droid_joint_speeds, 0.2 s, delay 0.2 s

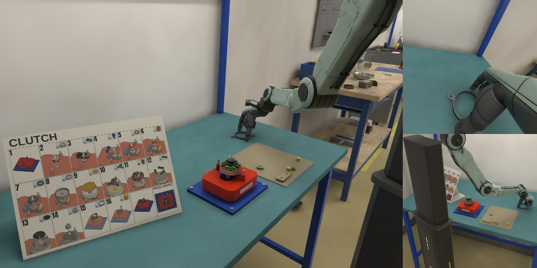R joints 18 24 55 18 -42 -5, 721 -127 18, 7 24 -97, 95 -30 0, 64, tips 19 0 149, 19 113 150, 8 52 89, -13 48 80. Torso joints 841. Base. Camera -382 694 587, 81 -44 -39, -46 -89 3

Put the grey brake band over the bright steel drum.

[0.00, -0.01, 0.02, -0.01, -0.01, 0.01, 0.50, 0.001, 0.018, -0.004, 0.000, -0.017, 0.000, 0.000, 0.000, 0.000, 0.000, 0.000, 0.000, 0.000, 0.000, 0.000, 0.00]
